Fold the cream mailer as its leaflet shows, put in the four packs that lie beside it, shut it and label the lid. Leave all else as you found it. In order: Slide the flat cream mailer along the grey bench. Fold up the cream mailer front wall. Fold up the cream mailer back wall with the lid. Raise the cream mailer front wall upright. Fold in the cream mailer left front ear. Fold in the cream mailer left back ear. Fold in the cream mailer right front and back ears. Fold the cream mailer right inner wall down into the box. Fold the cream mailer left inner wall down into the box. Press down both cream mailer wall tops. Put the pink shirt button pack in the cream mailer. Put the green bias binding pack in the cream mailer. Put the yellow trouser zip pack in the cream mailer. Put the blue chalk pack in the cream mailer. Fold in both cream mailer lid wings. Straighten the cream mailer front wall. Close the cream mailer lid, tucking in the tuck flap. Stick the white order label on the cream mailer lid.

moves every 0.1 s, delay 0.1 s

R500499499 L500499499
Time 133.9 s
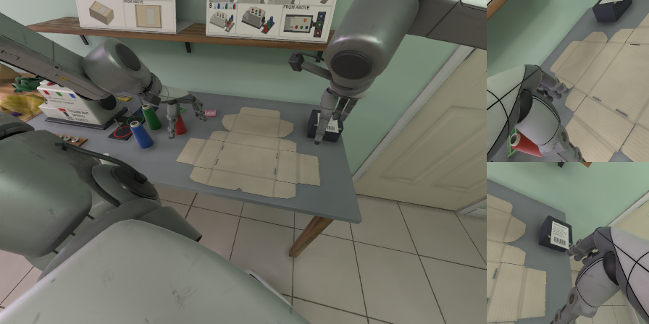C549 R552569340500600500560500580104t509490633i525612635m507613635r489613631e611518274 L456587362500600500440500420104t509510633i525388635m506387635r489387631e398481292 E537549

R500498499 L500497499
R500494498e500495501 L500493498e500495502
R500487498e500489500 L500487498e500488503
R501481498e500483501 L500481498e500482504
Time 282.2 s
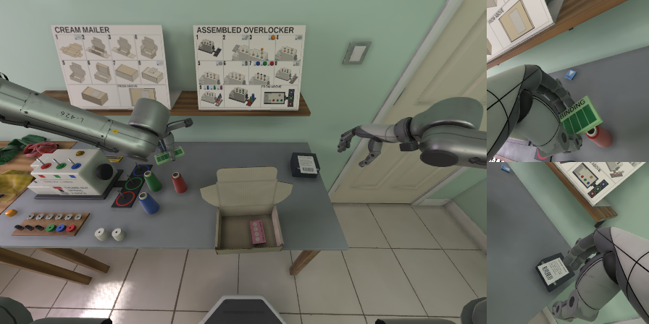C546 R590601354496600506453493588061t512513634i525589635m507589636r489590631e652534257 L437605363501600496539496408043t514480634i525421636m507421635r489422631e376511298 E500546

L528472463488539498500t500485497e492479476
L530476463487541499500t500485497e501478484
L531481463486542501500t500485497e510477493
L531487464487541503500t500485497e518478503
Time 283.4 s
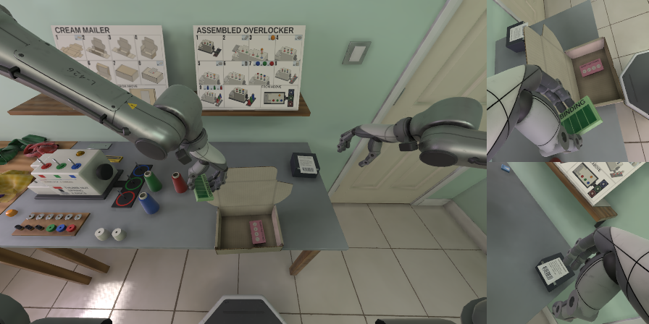C546 R590601354496600506453493588061t512513634i525589635m507589636r489590631e652535257 L475608321457589488414455474043t514480634i525421636m507421635r489422631e404503316 E500546

L527562486501514487500t500485497
L523564490502509483500t500485497
L520565494503504480500t500485497
L518563496502501479500t500485498
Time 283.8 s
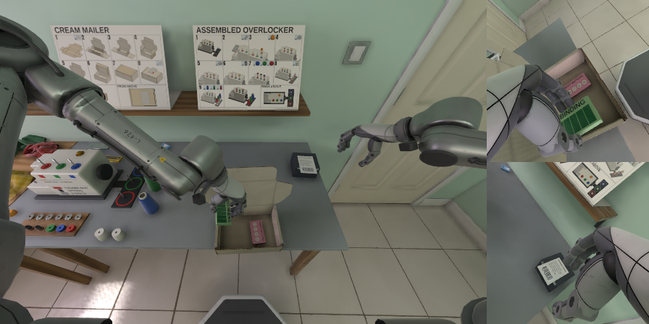C546 R590601354496600506453493588061t512513634i525589635m507589636r489590631e652534256 L486630317469595496406468489043t514480634i525421636m507421635r489422631e404527325 E500546

L510541498502500486500t500485498
L503516498t500485498
L501502499501500498500t500485497
L500500499t500485497
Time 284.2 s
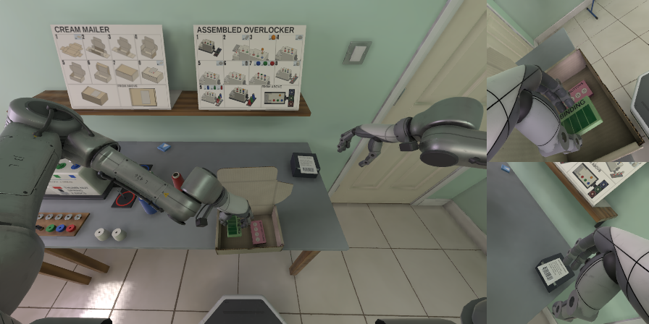C546 R590601354496600506453493588061t512513634i525589635m507589636r489590631e652534256 L493648317487599499401486490043t514480634i525421636m507421635r489422631e396555324 E500546

L499500499500500499500t500485497
L500495500t499485497
L505475501t499485497
L511456501t499485498
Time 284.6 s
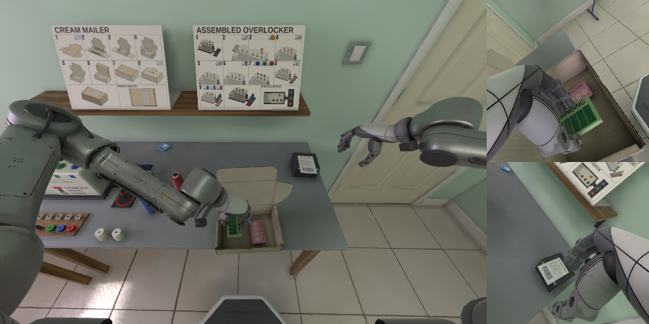C546 R590601354496600506453493588061t512513634i525589635m507589636r489590631e652534256 L493646317488599499401488490043t514480634i525421636m507421635r489422631e396553324 E500546

L513458500500499499500t499485498
L511477499500499496500t499485498
L503512500501499494500t499485497e492523497
L495543500501499493500t499485497
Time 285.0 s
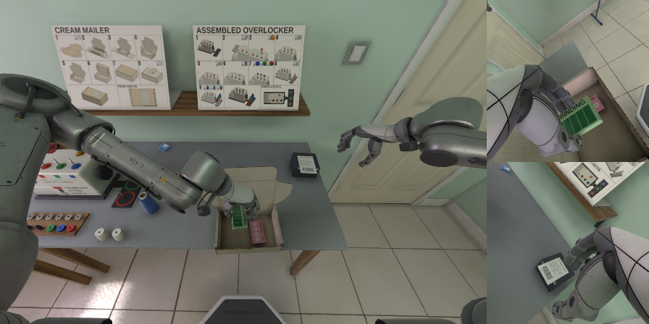C546 R590601354496600506453493588061t512513634i525589635m507589636r489590631e651535257 L498633318491600499401491489043t513480634i525421636m507421635r489422631e396548325 E500546

L491559499500499494500t499485497
L492561498500500495500t499485497
L494556497501500496500t499485497
L496549497t499485497
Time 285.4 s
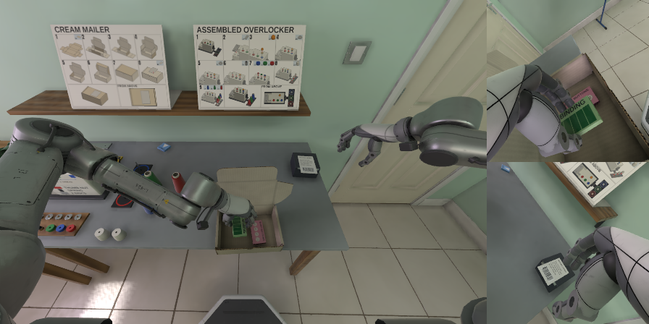C546 R590601354496600506453493588061t512513634i525589635m507589636r489590631e652534256 L496654318498600499401498488043t514480634i525421636m507421635r489422631e392567321 E500546

L497536498t499485497
L498522498t499485497
L499510499t499485498
Lt499485498
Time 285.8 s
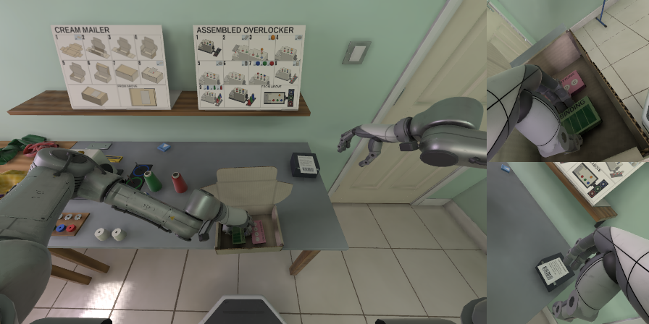C546 R590601354496600506453493588061t512513634i525589635m507589636r489590631e652534257 L495670317500600500401500488043t514480634i525421636m507421635r489422631e391582316 E500546

Lt499485497m499504499
Lt499485497
Lt499488498i500506499m500503499r500502500
Lt500496500i500502500m500501500r500501500
Lt500501500i500499500m501500500r500499500
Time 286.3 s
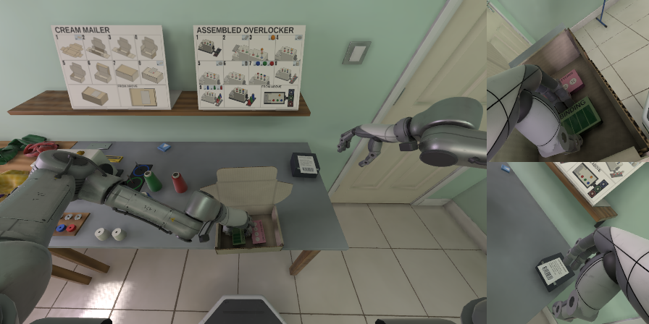C546 R590601354496600506453493588061t512513634i525589635m507589636r489590631e652534257 L496670317500600500401500488043t513481634i525422635m506421635r489422631e391582316 E500546

Lm500499500
Li500498500m500498500r500498500
Lt500501500
Lt500502500i500496500m500497500r500497500
Lt500503500i500495500m500497500
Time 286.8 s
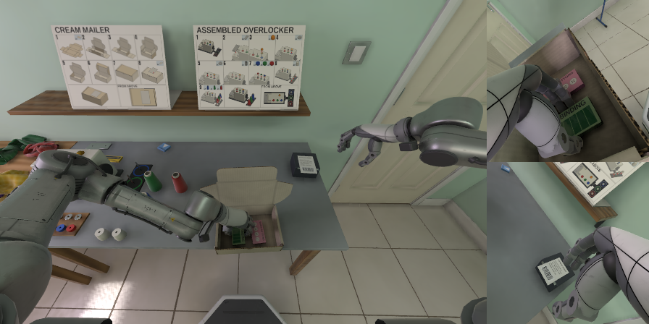C546 R590601354496600506453493588061t512513634i525589635m507589636r489590631e652534257 L495670317500600500401500488047t513483634i525421635m507419635r488420631e391582316 E500546

Li500495500r500498500
Lt500503500i500496500
L499499499i500497500
L499488499
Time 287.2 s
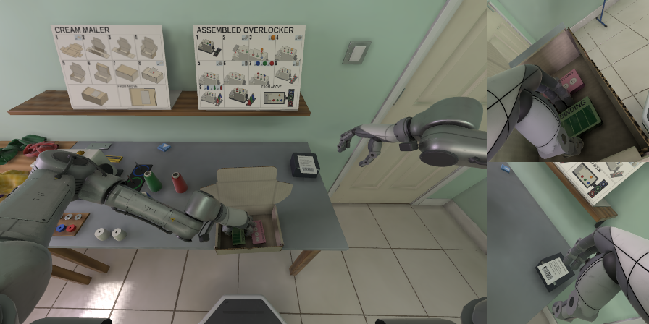C546 R590601354496600506453493588061t512513634i525589635m507589636r489590631e652534257 L495670317500600500401500488052t513485634i525417635m507417635r488418631e391582316 E500546

L499476499t500499500m500499500r500499500e499478507
L500467499t500497500r500497500e500469510
L502464499e500470509
L503464499t500497500i500501500e501471508
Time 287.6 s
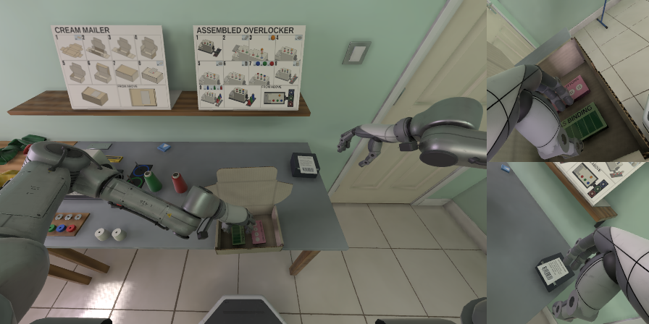C546 R590601354496600506453493588061t512513634i525589635m507589636r489590631e652534257 L496662317500600500401500488054t513485634i525415635m507416635r488417631e390575318 E500546

L502464500500500501500e503467509
L501454501499498506500e512448515
Re500502502 L500442502498496511500e523425519
L498435504497493514500
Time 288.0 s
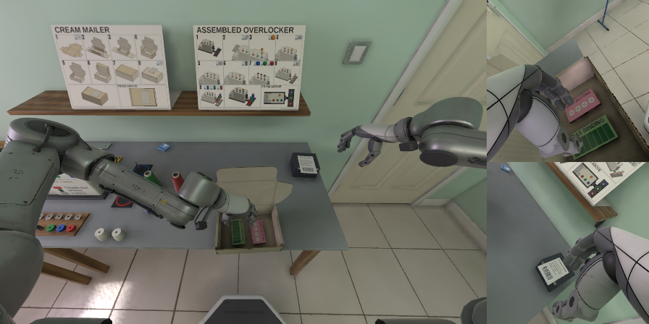C546 R590601354496600506453493588061t512513634i525589635m507589636r489590631e652534257 L497645318497600500401497487051t513483634i525416635m507416635r488415631e392560322 E500546

L494434505496491513500
L489435507496488511500
L483436509496485508500
L475440512497481505500e489434468
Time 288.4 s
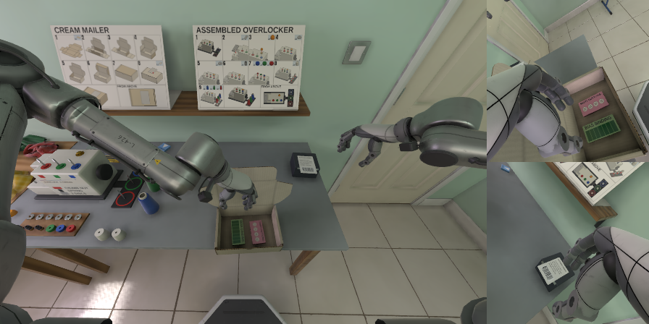C546 R590601354496600506453493588061t512513634i525589635m507589636r489590631e652534256 L493619320481598493405480475051t513483634i525416635m507416635r488415631e399525323 E500546

L467445515498477502500e477448460
L458458522499472500500e466468458
L450473528500469499500e462487461
L448495532501468500500e466504472
